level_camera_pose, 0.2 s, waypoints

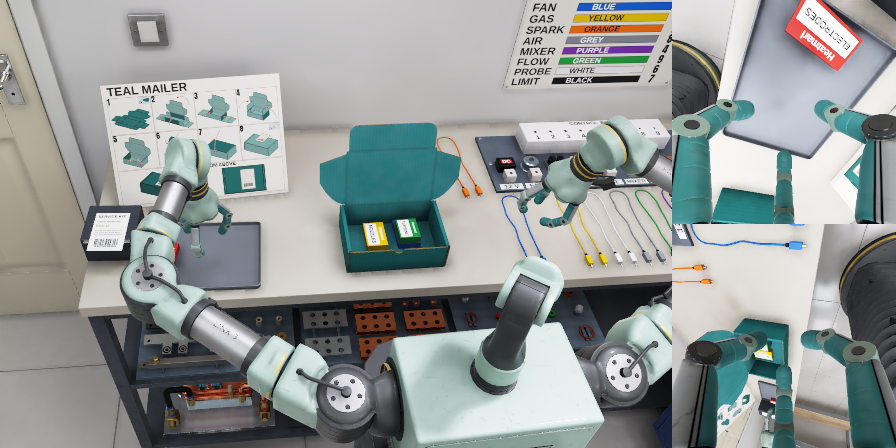R 458 926 932, -28 94 21, -39 9 -92, 40, tips 0 -28 147, 24 14 147, -24 14 146. L -244 1051 940, 1 100 7, -86 -2 51, 68, tips 0 42 146, 36 -21 146, -37 -21 146. Base. Camera 1977, 3 73 69, 100 -4 0
R615732483472594521461509408040t500500500i500500500m500500500 L439763485501600507414498551068t500500500i500500500m500500500 B500500500

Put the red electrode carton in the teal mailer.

Rm501500500 L418765483501600507416497554068
